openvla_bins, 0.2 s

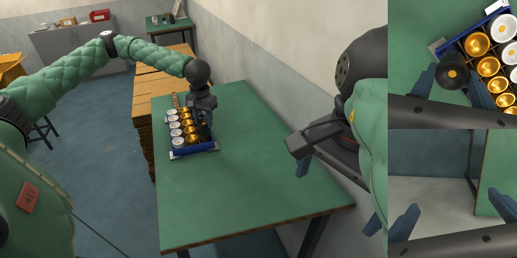R 219 104 350, 11 79 61, -44 -51 74, 110. L 38 -26 867, 12 78 61, -82 -27 51, 49. Base. Camera 638, -12 -79 -61

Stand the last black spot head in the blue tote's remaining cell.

128 128 128 128 128 128 255 129 139 137 128 128 128 90 128 128 128
